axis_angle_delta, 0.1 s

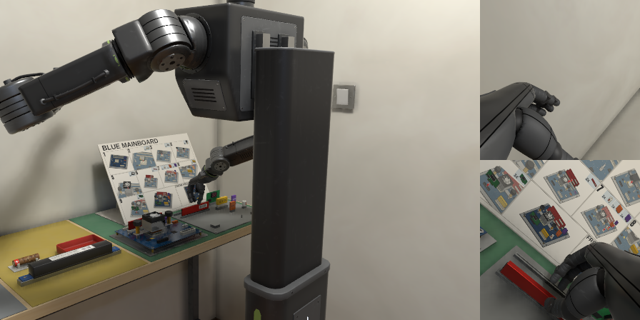R 494 -268 857, 6 1 -100, 100 -1 6, 17, tips 12 24 104, 20 54 105, 5 54 105, -9 34 55, -18 33 49. L 583 73 1306, -12 -98 17, -96 7 -27, 81, tips 13 10 103, 18 -89 104, 3 -89 105, -11 -90 102, -24 -88 86. Base. Camera -622 763 1330, 64 -74 -21, -75 -66 2

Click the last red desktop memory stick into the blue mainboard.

right position: 0.0 0.2 -0.6; gripper: 1.7; thumb: 0.0 0.0 0.0; index: 0.1 0.0 0.0; middle: -0.1 0.0 0.0; ring: 0.0 0.0 0.0; little: 0.0 0.0 -0.1
left position: 0.0 0.0 0.0
base: 0.0 0.0 0.0
